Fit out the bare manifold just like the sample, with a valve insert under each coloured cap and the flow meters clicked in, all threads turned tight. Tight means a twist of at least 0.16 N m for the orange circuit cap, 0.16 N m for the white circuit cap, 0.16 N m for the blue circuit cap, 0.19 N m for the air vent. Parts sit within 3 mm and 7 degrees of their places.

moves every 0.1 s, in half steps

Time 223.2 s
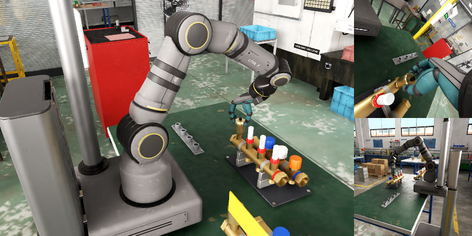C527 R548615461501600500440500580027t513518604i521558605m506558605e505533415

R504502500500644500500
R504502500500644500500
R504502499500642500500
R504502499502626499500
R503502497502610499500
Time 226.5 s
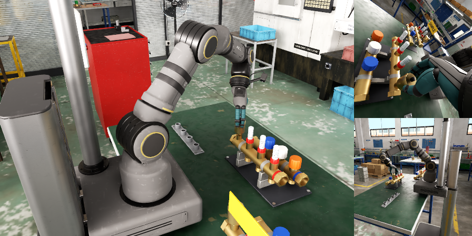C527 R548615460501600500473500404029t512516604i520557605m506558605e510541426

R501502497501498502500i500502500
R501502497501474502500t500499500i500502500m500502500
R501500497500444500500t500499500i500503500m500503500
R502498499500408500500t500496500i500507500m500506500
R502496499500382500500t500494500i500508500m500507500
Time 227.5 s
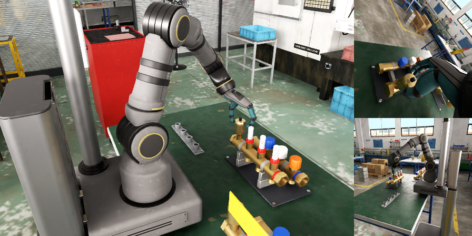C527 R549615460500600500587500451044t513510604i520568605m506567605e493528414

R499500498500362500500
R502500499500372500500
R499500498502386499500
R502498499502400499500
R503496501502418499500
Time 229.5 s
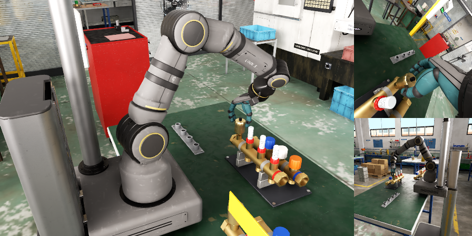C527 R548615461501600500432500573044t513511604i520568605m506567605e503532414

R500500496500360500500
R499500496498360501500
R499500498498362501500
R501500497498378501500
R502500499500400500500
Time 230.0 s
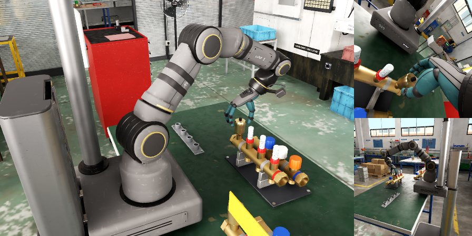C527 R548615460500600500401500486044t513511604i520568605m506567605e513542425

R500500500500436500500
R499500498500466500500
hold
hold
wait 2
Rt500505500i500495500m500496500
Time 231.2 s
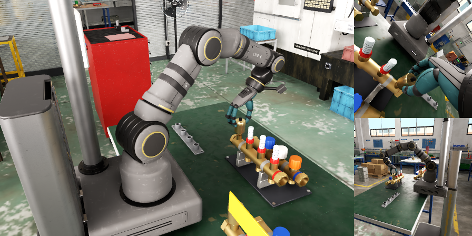C527 R548615460500600500406500466032t513516604i520560605m506561605e513543427

R501500497500502500500i500495500m500496500
R501500497500506500500i499500500m500498500
R502500499500528500500t501510499i499496499m499497499
R502500499500556500500t501520496i498492498m499493498
R502500499500590500500t502526493i498488496m499490496
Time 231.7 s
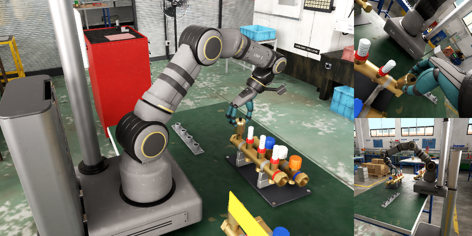C527 R548616460500600500402500479028t513517604i520558605m505559605e513543426

R500500500500616500500t502523493m500489496e480468465
R501498502500632500500t502517496i499490497m500491497
R503498501500640500500i499490498
R503498501501642502500t502519495i499489498m499490497
R504498500503642501500t502522494i498488497
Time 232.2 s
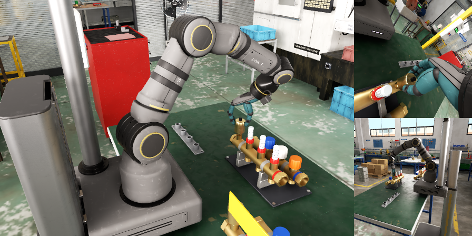C527 R548616460501600500423501564027t513518604i520557605m505558605e506534417

R504500500502640499500t502524493i498487496m500489496
R504500500500640500500
R504500499500640500500m500489496
R506500498500636500500
R504500499502618499500
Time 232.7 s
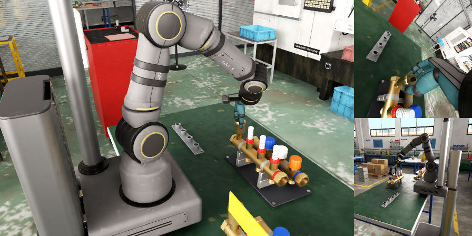C527 R548616461500600499513501599027t513518604i520557605m506558605e489526407

R505500496500598500500
R505500496500582500500
R505500496500574500500
R503500497499564498500
R503500497501558497500
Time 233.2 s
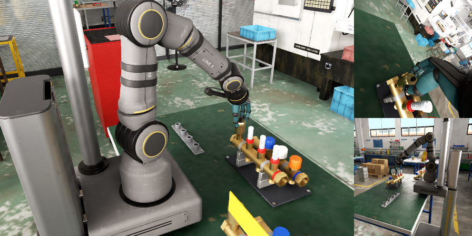C527 R548616461499600499569501573027t513518604i520558605m506558605e480524402

R503500497499552498500
R503500497500552500500
R503500497500550500500
R503500497500562500500
R505500496497578499500
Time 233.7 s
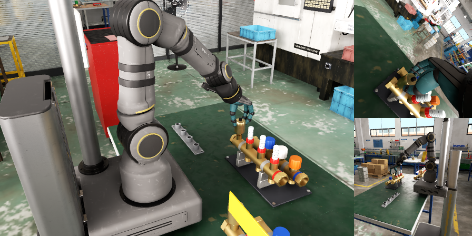C527 R548616461499600501591501542027t512518604i520558605m506559605e478524403

R505500496497596499500
R504500494497614497500
R504498494499628496500
R504500494497636497500
R502500495497640499500
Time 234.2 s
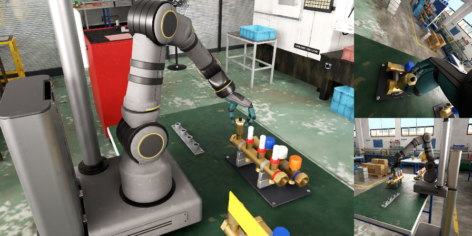C527 R549616460500600501593501464027t513518604i520557605m506558605e488526411

R502500495497640499500
R500500496498642501500
R500500496498642501500
R499500496498640501500
R499500496498624501500
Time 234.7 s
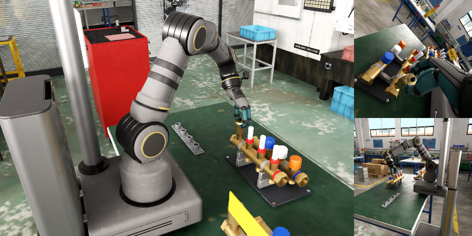C527 R549616460500600500519501402027t512518604i520557605m506558605e504536424

R499500496498604501500e547540520
R499500498500568500500
hold
R499500498500512500500
Rt502518495i499491498m499492497
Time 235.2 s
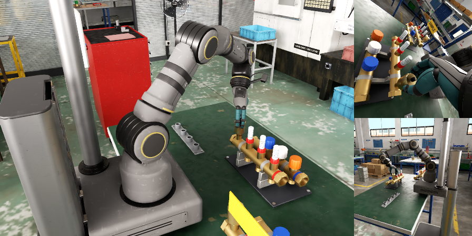C527 R549616460500600500471500404027t512518604i520557605m506558605e511541427

Rt502520495i499490498m499491497
Rt502522494i498489497m499490497
Rt501513497i499494498m500494498
Rt500501500i500499500m500499500
R499500498500500500500t500499500i500501500m500501500
Rt500499500i500502500m500502500
R502500499500488500500t500499500i500502500m500502500
R502498499500462500500t500498500i500503500m500503500
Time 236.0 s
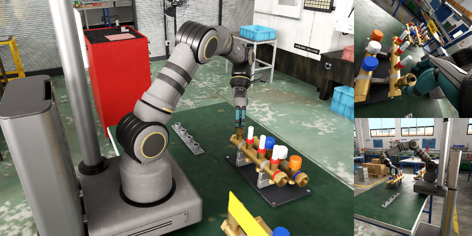C527 R548616460500600500474500403032t512515605i521560605m505560605e511541427

R501498497500430500500t500493500i500508500m500507500
R501498497500398500500t500495500
R501498497500376500500t500497500
R502498499500364500500i499502500m500502500
R502498499500360500500t500501500
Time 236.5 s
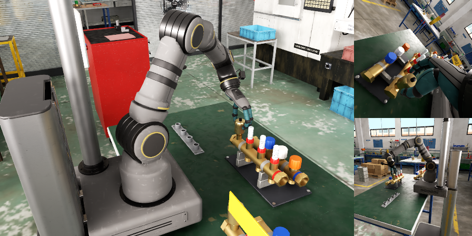C527 R549616460500600500549500413044t512510605i520567605m505567605e502534422

R502498499500358500500
R502498499500358500500
R500498500500360500500
R499498498500366500500
R499498498500378500500
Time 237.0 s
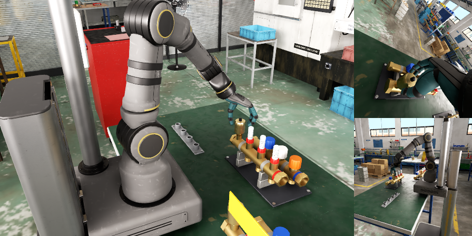C527 R549616460499600499600501494044t512511605i520567605m505567605e485525408

R499500498500390500500
R503498501502406499500
R504498500502424499500
R506496500504438499500
R504498500502446499500
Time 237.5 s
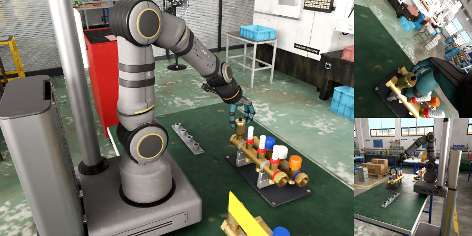C527 R548616460499600499585501552044t512511605i520567605m505567605e478524403

R504498500502450499500
R504500500500448500500
R503500501500442500500
R503498501502434499500
R501498502502428499500
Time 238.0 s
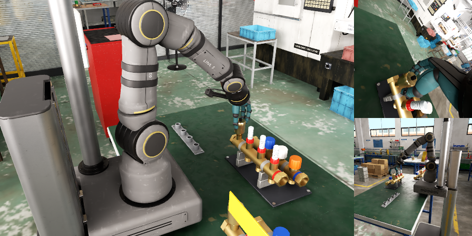C527 R548616460499600499558501582044t512511605i520567605m505567605e481524403

R503496503504420499500
R501498504502400499500
R503498501502380499500
R502498499502366499500
R501500497503360501500
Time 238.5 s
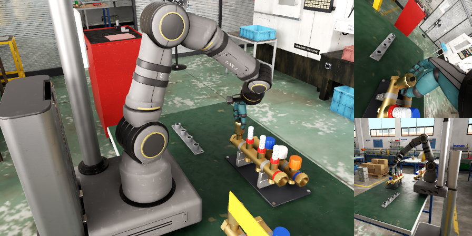C527 R549616461501600500484500599044t512511605i520567605m505567605e492527409

R499500498501358502500
R499502498501358502500
R499500498498360501500
R499500496498360501500e559554556
R499500496498360501500
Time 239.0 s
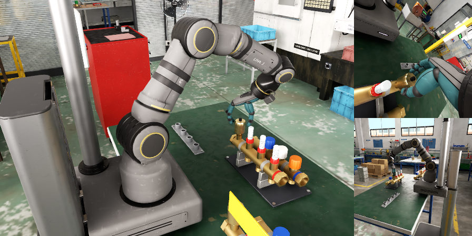C527 R548616461501600500408500538044t512511605i520567605m505567605e509537419

R499500498498364501500
R501500497500382500500
R501500497500406500500
R499498498500442500500
hold
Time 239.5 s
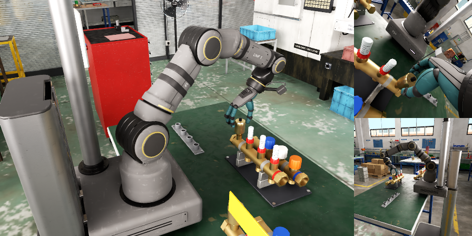C527 R548616460500600501405500469044t512511605i520567605m505567605e513543427

hold
R502500499
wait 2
Rt500501500i500499500m500499500
Rt500505500i500495500m500495500
hold
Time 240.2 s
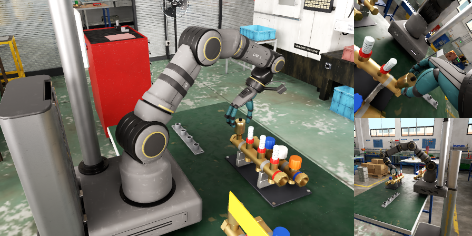C527 R548616460500600500406500467041t512512605i520566606m505566605e513544428

R499498498500502500500t500505500i500495500m500495500
Rt500505500i500494500m500495500
Rt500504500i500494500m500495500
Rt500499500i500494500m500495500
R501500497500506500500t500501500i500498500m500499500
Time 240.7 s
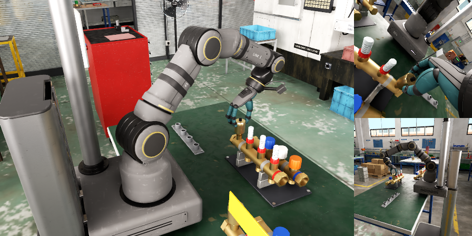C527 R548616460500600500405500468030t512516605i520559606m505559605e513543427

R502500499500528500500t501511498i500495499m500497499
R504500499500556500500t502522495i499491497m500493497
R502500499500590500500t503527492i499488496m500489496
R502500499501616502500t503525492i498488496e480468465
R502500499501632502500t504525492i498486496m499488495
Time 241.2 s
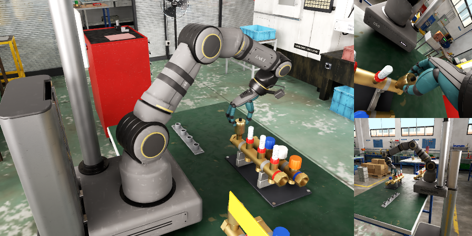C527 R548616460500600500401500511027t512518604i521558605m506559605e512541423

R503498501501640502500
R503498501500642500500
R504498499500642500500
R504498499500640500500
R504500499502640499500
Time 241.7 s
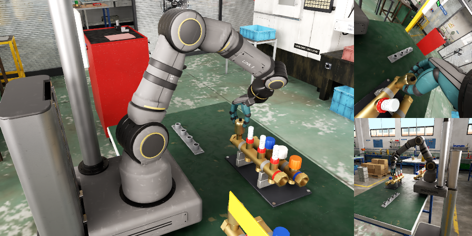C527 R548616461500600500456500590027t513518604i521558605m505558605e500530413

R504500499502640499500
R503500497500636500500
R503498497500618500500
R503500497500596500500
R503500497499578498500
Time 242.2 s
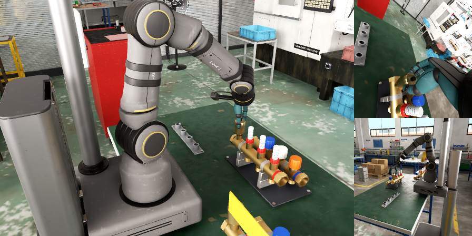C527 R548616460500600499544501590027t513519604i521558605m505559605e484525404

R503500497499570498500
R503500497499562498500
R503500497502556499500
R503500497502552499500
R503500497500550500500
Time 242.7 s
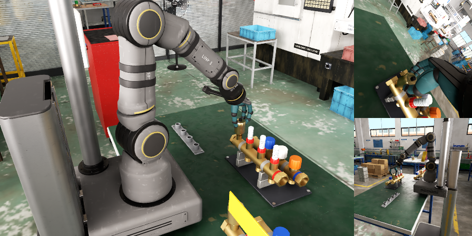C527 R548616460500600500579500562027t513519604i521558605m505559605e479524402

R503500497500550500500
R503500497497558499500
R503500497497574499500
R505500496497592499500
R505498496497612497500
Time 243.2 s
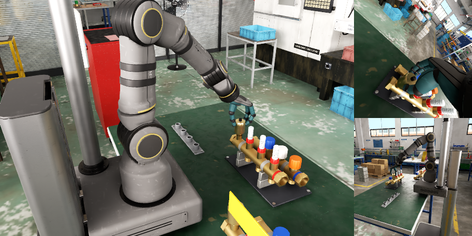C527 R548616460499600500598501520027t513519604i521558605m505559605e480524405

R504498494497626497500
R502498495497636497500
R502500495499640498500
R502500495499640498500
R500500496498640501500
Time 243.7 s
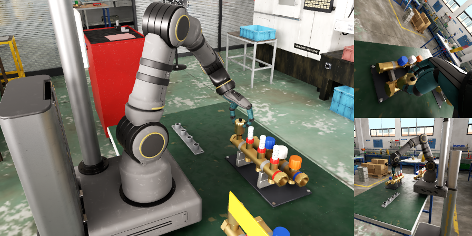C527 R548616460500600501574501432027t514518604i521558605m505558604e495529416

R500500496498642501500
R499500498498640501500
R499500498498628501500t501526492m500489497
R499500498498610501500
R501500497498576501500
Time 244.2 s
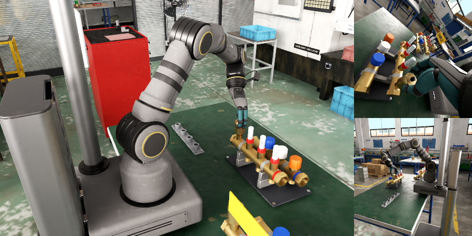C527 R548616460500600500488500401027t513518604i521557605m505558605e508539427

R501500497500542500500
Re512506497
hold
hold
hold
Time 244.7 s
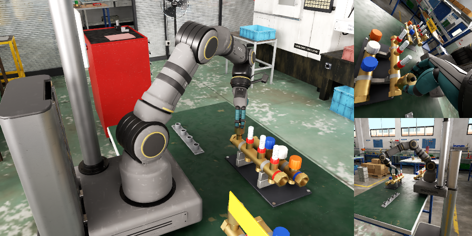C527 R548616460500600500469500405027t512518604i521557605m505558605e511541427

hold
Rt503517496i498491498m500492498
Rt501504500i500498500m500498500
Rt500499500i500501500m500501500
R499500498500496500500t500499500i500501500m500502500
R501500497500474500500t500499500i500502500m500502500
R501500497500444500500t500499500i500503500m500503500
R501498497500410500500t500495500i500507500m500506500
